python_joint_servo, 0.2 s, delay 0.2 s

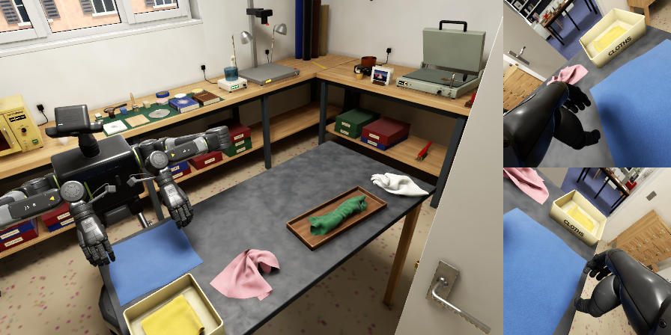R joints 122 38 -92 127 71 -88 90, 451 -92 100, 4 0 -100, 100 -1 4, 48, tips 15 16 124, 21 78 125, 4 79 125, -13 79 122, -28 81 109. L joints 115 49 -86 128 70 -89 79, 459 147 100, 3 0 -100, -100 0 -3, 48, tips 15 -15 124, 21 -78 126, 4 -78 125, -12 -79 122, -27 -81 109. Torso joints 179. Base. Camera 1296 -66 823, -70 47 -54, 59 80 -8
right.servo_j([2.129, 0.663, -1.612, 2.215, 1.247, -1.536, 1.574])
right.gripper.move(0.048)
right.move_thumb(0.015, 0.016, 0.124)
right.move_index(0.021, 0.078, 0.125)
right.move_middle(0.004, 0.079, 0.125)
right.move_ring(-0.013, 0.079, 0.122)
right.move_little(-0.028, 0.081, 0.109)
left.servo_j([2.015, 0.850, -1.495, 2.240, 1.219, -1.552, 1.383])
left.gripper.move(0.048)
left.move_thumb(0.015, -0.015, 0.124)
left.move_index(0.021, -0.078, 0.126)
left.move_middle(0.004, -0.078, 0.125)
left.move_ring(-0.012, -0.079, 0.122)
left.move_little(-0.027, -0.081, 0.109)
torso.move(0.179)
base.move(0.000, 0.000, 0.000)

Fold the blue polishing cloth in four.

right.servo_j([2.108, 0.671, -1.638, 2.234, 1.217, -1.518, 1.604])
left.servo_j([1.982, 0.866, -1.510, 2.261, 1.176, -1.522, 1.392])
left.gripper.move(0.047)
left.move_thumb(0.015, -0.016, 0.124)
left.move_ring(-0.012, -0.078, 0.122)
